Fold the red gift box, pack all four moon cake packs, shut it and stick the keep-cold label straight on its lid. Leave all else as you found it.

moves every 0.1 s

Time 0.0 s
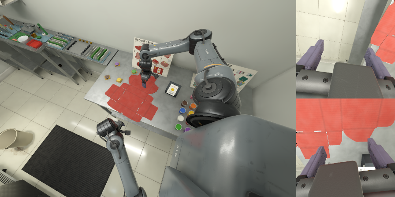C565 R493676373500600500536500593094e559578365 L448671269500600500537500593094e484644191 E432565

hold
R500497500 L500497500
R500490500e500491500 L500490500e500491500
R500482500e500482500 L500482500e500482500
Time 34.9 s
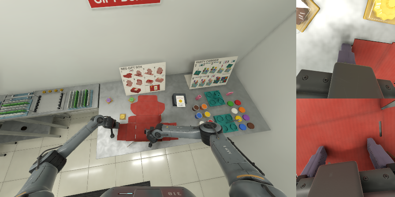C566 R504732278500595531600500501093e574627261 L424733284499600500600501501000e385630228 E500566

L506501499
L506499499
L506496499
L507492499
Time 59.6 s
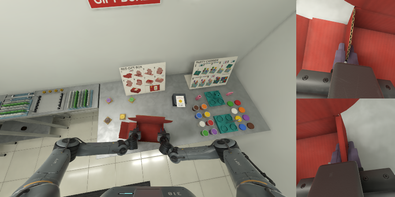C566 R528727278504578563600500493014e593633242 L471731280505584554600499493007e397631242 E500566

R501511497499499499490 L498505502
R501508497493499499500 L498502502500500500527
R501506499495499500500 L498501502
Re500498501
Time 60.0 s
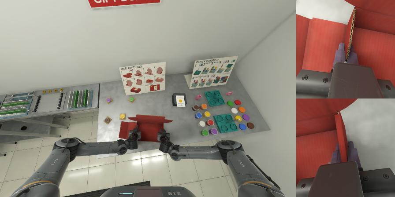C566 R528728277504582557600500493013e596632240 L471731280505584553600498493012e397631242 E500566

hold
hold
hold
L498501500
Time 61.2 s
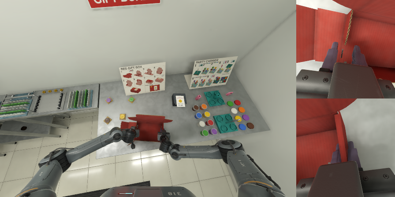C566 R528728278504582557600500494013e596632241 L470715274511596525599491492034e389632229 E500566

L495471494498508487500
L496475489499516489500
L495484480501525492500
L493493473503530494500
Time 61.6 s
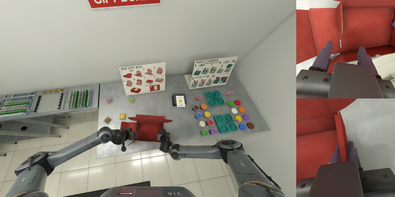C566 R528728278504582557600500494013e597631241 L468705268531593519590477464057e377624226 E500566

L492499469504531497500
L493502468505531500500
L493504468506531502500
L493503469506531503500
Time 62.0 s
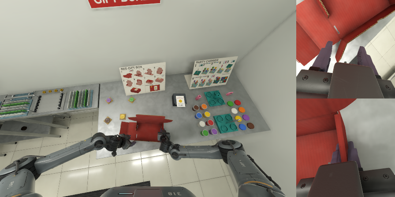C566 R528728278504582557600500494013e597631241 L465706254538592510564482425057e370617223 E500566

L493503469506531504500
L493503469506531505500
L493504468505531506500e498497503
L493504469505531507500e501499506
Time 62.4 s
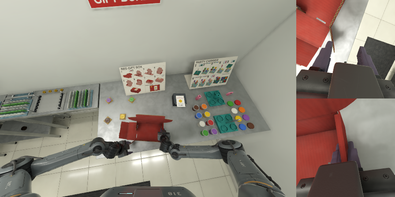C566 R528728278504582557600500494013e597631241 L462707241532595501523493403057e368615222 E500566

L493506471505531510500
L494512473504526513500
L496521482502514514500
L497528489501504514500
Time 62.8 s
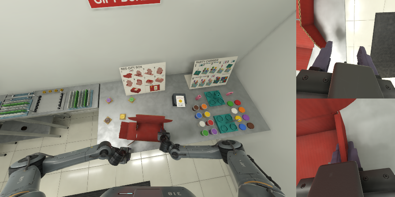C566 R528728278504582557600500494013e597631241 L460713231516599498493499400057e374620225 E500566

L499530495501500514500
L498530505500499513500
L495527523
L492520535500500502500
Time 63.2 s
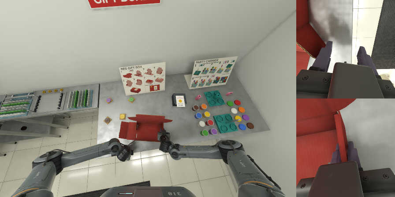C566 R528728278504582556600500494013e597632240 L458727237500600498493498400057e384629228 E500566

L491509534
L497502527
L502500526e508500514
L507500524
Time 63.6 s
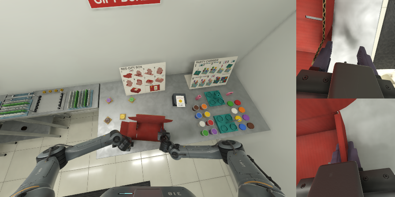C566 R528728278504582556600500493013e597632240 L458728250500600498493498400057e387629233 E500566

L511500521
L515500515
L518500511
L521499506500500500460
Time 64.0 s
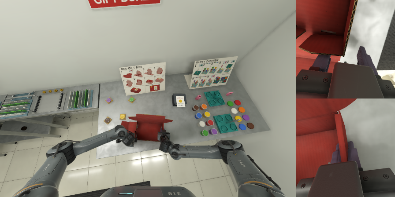C566 R528728278504583556600500493013e597632240 L463728256500600498493498400057e394632238 E500566

L522500500500500500460
L522500497500500500460
L523500497
L522500498
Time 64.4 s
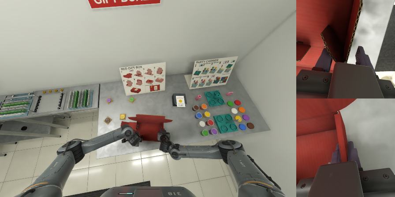C566 R528728278504582556600500494013e597632240 L474728256500600498493498400044e402635239 E500566

L517501499500500500462
L511500499
L505500499
L502500499
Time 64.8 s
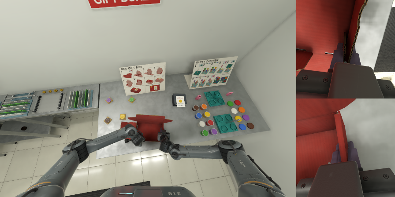C566 R528729278504583556600500494013e597632240 L479728256500600498494498400014e407637240 E500566

hold
L501501499500500500512
hold
hold
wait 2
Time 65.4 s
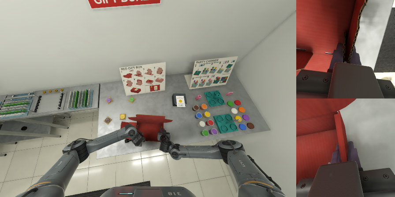C566 R528728278504583556600500494013e597632240 L479728256500600499494499400023e407637240 E500566

hold
L499500499
hold
L499494499
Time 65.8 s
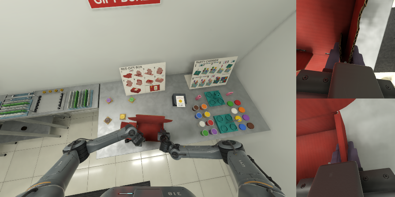C566 R528728278503583556600500494013e597632240 L479728256500600499494499400027e407637240 E500566

L500478499
L499466501500500498500
L496466506502500492500
L490472510503499488500
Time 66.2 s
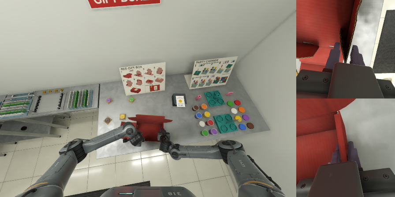C566 R528729278503583556600500494013e597632240 L478716257505600500493500400026e402635239 E500566

L483478512502496486500
L479485514500490484474
L473492514497481481500
L469498515494474481500
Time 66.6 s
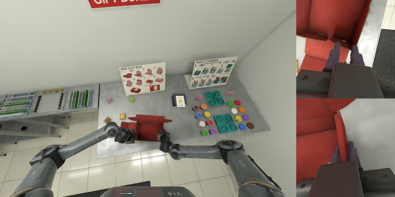C566 R528729278504583556600500494013e597632240 L470709263528596503510500401026e382626231 E500566

L468501515491472484500
L469502514490471486500e475480482
L468502513490471487500
L468502513490472488500
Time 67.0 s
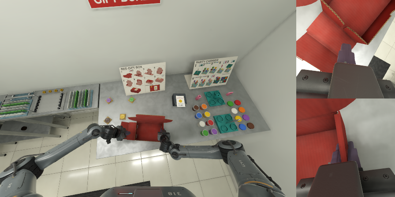C566 R528728278504583556600500494013e597631240 L456709269547588506549480415000e370617222 E500566

L469503513489472488500
L470503512489472490500
L470504512489472494500
L471506512489472498500
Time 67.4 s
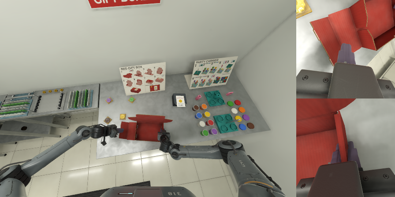C566 R528728278504583556600500494013e597631240 L442711275555582514575459448000e365612215 E500566

L472509513489472500500
L475512514491473502500
L478516515493478506500
L482515512495485507500
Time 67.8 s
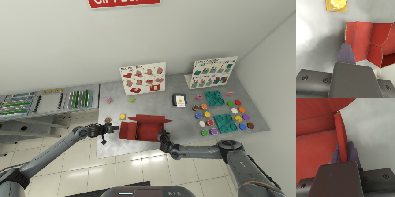C566 R528728278504583556600500494013e597631240 L432715280547586522588456483000e366614213 E500566

L491508507497493505500
L497502500499498502500
hold
hold
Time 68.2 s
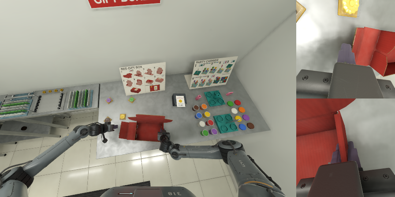C566 R528728278504583556600500494013e597631240 L429718283539589523592461494000e367615214 E500566

L506510500
L511521501
L513523500
L510518500500500500540
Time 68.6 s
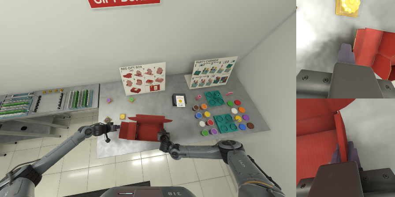C566 R528728278504583556600500494013e597632240 L432725283540589523592461493000e371620215 E500566

L511506498500500499540
L512495498500500498540
L509493498500500496540
L508497499499500494538
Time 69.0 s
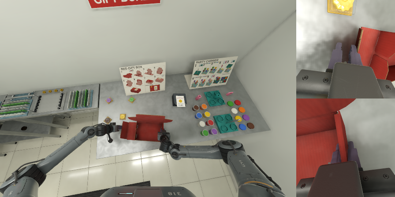C566 R528728278504583556600500494013e597632240 L437725283542588523591459493019e373622215 E500566

L509504499499500491500
L512508499500500487500
L517508498500499485500
L521505497500499485500
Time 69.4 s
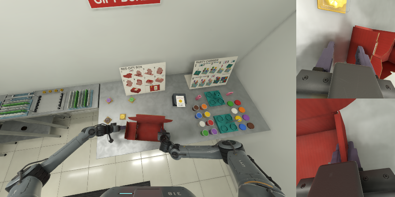C566 R528728278504583556600500494013e597631240 L442727283557579523581442494050e376625215 E500566

L523502498501499487500
L523500498501499490500
L526501497502498492500
L527500497503497493511
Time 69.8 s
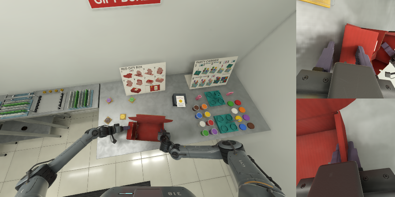C566 R528728278504583556600500493013e597631240 L451727282568568525572430495049e380629213 E500566

L521494497504496495500e503504491
L516488499505495497500
L514483498505495497500
L516480498506494497500
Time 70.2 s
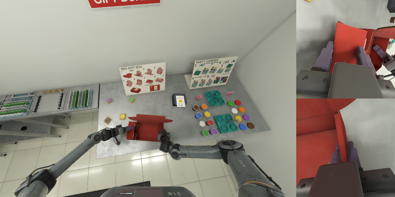C566 R528728278504583556600499493013e597631240 L458722282570563535568427495060e380629208 E500566

L519481498507493498500
L522484498508492499500
L524490498508492501500
L526496497506493503483
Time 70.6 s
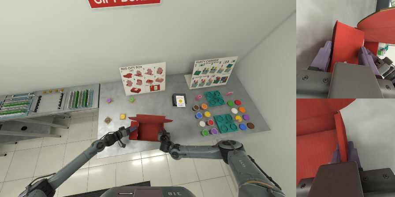C566 R528728278504583556600499494013e597631240 L467716281566557549568427494061e383631199 E500566

L520499498504496504500
L513502499502499505500
L507506499501500512500
L504509499501500520500
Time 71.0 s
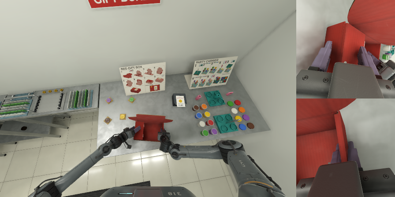C566 R528728278504583556600499494013e597631240 L473716281557562554576435493053e388634197 E500566

L503509499501500523500
L504511499501500524500
L504514499501500526500e525514505
L504515499501500527500e530516509
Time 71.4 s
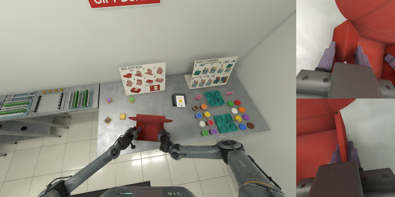C566 R528728278504583556600499493013e597632240 L474721281531577555594467492045e396639197 E500566

L503516498501500526500e533516512
L501516498501500523460e532514514
L498513499500500513490
L494507499500500505490
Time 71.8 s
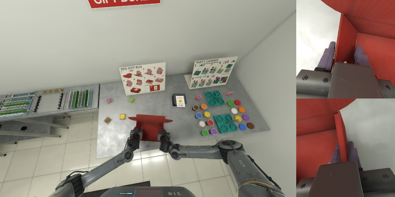C566 R528729278504583556600499493013e597632240 L475726281506582557600498492044e407644202 E500566

L490505499500500501460
L488503500499499500460
L489503500500499500490
L492503500500500501490
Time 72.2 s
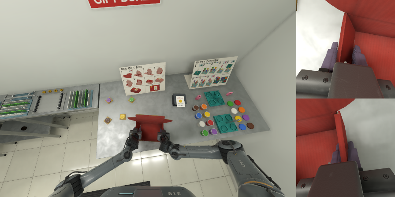C566 R527728278503583556600500494013e597632240 L473727281506582557600498492035e406644201 E500566

L493503500500500501466
hold
hold
hold
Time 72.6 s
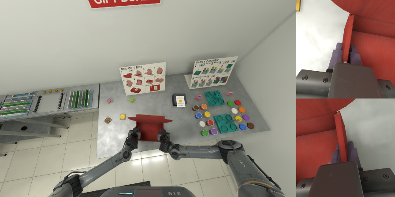C566 R528729278504583556600500494013e597632240 L471727281506583556600498493016e405644201 E500566

hold
hold
hold
hold
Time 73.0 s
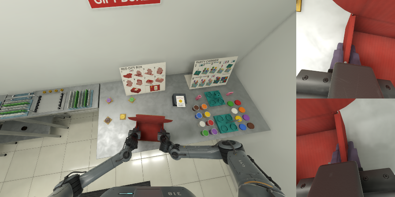C566 R528729277504583556600500494013e597632240 L471727281505582557600499493014e405644201 E500566

hold
hold
hold
hold
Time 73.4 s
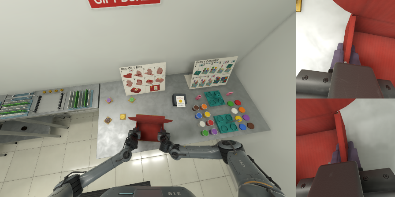C566 R528729277504583556600500494013e597632240 L471727281505582557600499493013e405644201 E500566

hold
hold
hold
hold
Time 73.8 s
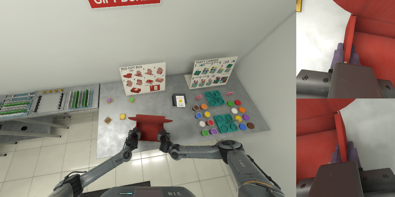C566 R528729277504582556600500494013e597632240 L471727281505582557600499493013e405644202 E500566

L502503499502501499508
L502504499504501499500
L502506499506501499500
L502508499508501499500
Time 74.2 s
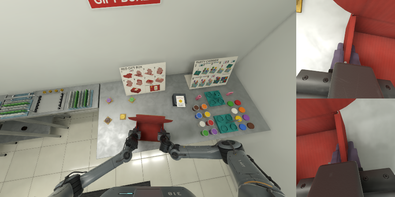C566 R528729277504582556600500493013e597632240 L471727281505581558600499493013e406644201 E500566

R500503500501500500500 L502510498509501499508
L501512497508501499500
L501513497507501499508
L501514496
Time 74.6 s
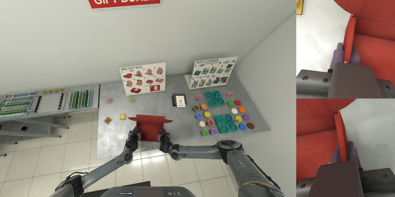C566 R528729277504582556600499493013e597632240 L471728282505577563600499494014e407644201 E500566

hold
L501515496
hold
hold
